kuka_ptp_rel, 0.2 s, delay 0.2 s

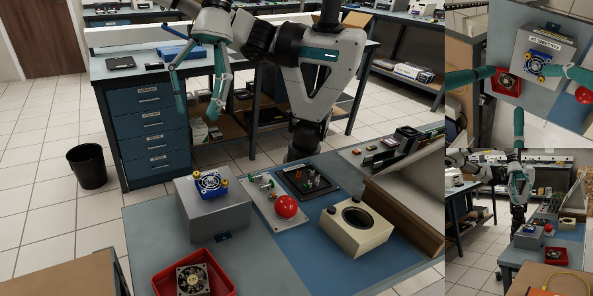R joints 140 51 -105 117 -77 82 116, 492 -134 261, 41 6 -91, -58 79 -20, 69, tips 0 -41 199, 35 21 200, -36 21 199. Torso joints 276. Camera 924 178 531, -71 -42 -56, -51 86 0

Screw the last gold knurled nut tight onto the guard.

END
